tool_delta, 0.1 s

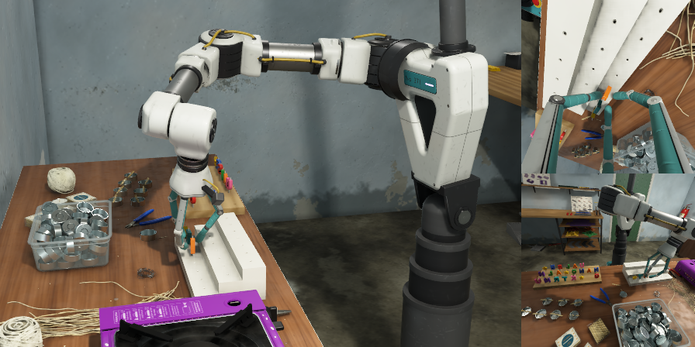R -153 584 1322, -11 93 35, -97 -2 -24, 25, tips 0 -21 200, 15 9 200, -15 9 200. Base. Camera 647, 0 31 95, 100 0 0

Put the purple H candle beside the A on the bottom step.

R499500497500500500498t500503500i500500500m500500500
